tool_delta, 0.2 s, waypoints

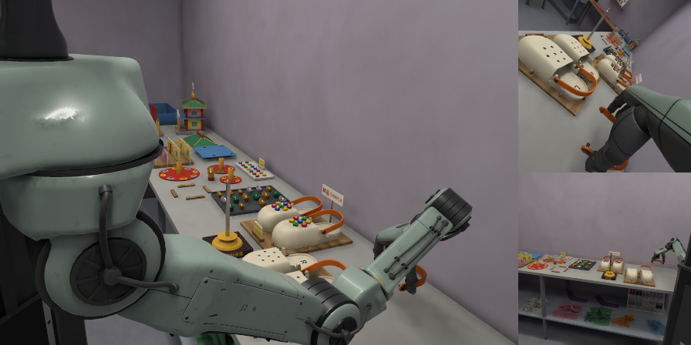R 355 543 846, 15 99 7, -41 -1 91, 63, tips 19 0 150, 19 110 151, 8 54 76, -14 51 67. Base. Camera 667, 1 33 95, 100 -4 0

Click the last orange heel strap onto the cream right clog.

R521544483500495500485t500509501i501491501m500500500r500500500 B500500500
